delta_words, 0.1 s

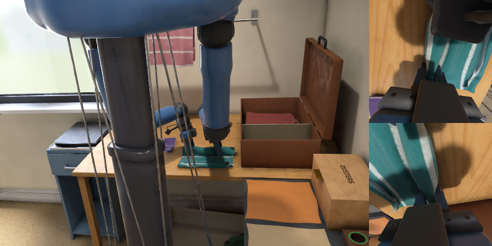R 118 736 1388, 26 97 -4, 17 -1 99, 25. L -19 737 1410, 19 98 -4, -16 0 -99, 24. Base. Camera 1516, -3 38 92, 100 8 0

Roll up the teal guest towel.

R up 1 close 3 L right 0 tipaway 0 close 3 B500500500
